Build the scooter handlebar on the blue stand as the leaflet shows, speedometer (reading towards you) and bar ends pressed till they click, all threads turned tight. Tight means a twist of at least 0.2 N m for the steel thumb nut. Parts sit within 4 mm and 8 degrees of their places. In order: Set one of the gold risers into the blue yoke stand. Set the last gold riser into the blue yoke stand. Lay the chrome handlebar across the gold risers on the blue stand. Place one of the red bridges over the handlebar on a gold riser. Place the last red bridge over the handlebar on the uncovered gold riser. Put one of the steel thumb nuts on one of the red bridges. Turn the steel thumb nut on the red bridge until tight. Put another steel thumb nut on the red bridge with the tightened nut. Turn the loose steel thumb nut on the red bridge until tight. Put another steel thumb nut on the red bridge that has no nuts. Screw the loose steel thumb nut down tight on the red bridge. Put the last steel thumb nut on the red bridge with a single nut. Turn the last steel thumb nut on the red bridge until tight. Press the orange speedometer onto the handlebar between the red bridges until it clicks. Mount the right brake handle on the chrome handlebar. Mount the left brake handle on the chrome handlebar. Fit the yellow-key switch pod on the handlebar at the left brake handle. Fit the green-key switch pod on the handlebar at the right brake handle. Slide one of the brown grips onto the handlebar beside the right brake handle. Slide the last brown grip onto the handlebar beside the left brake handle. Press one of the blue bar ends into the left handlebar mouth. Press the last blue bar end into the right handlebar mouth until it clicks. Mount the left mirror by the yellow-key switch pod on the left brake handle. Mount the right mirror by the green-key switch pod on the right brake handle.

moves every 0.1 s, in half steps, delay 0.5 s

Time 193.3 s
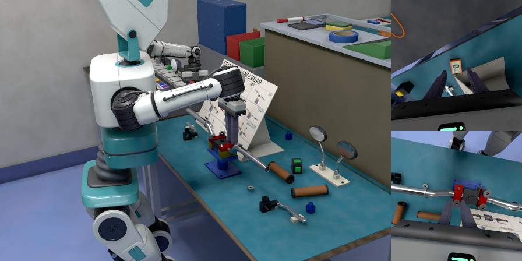C525 R530701656500600500476500597024e524615584 L494719801503597474599501513062e437634772

R501502502500616500500
R501502502500608500500
R500502500500566500500
R500500500500522500500
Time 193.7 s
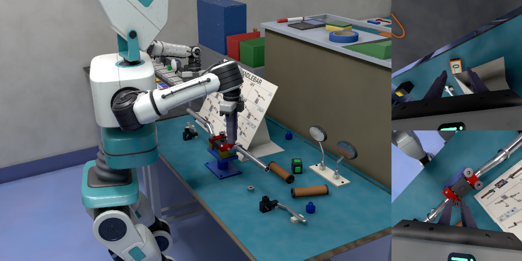C525 R530701656500600500560500580024e522611585 L494719801503597474599501513062e437634772

hold
hold
hold
hold
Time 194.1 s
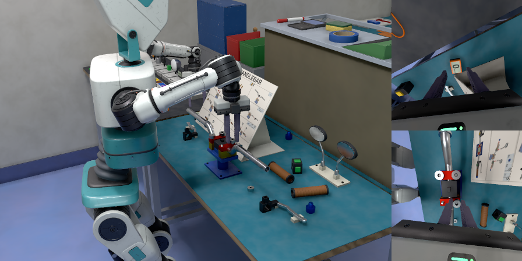C525 R530701657500600500598500522028e521608586 L494719801503597474599501513062e437634772

R500502500500452500500e502504499
R500500500500402500500
R502500499500384500500
R502500499500384500500
R502500499500384500500
